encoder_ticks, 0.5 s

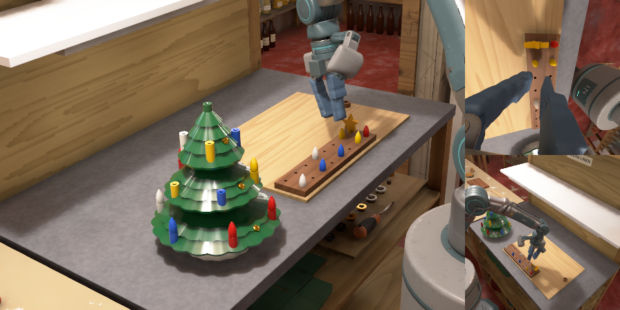R joints 12 30 99 -3 66 -99, 508 -117 92, -27 1 -96, -96 3 27, 20. Torso joints 163. Camera -447 891 690, 72 -53 -45, -61 -79 -6
2190,2392,3173,2017,2799,922,20,163

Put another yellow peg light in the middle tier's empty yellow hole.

2202,2413,3182,1998,2760,900,20,163
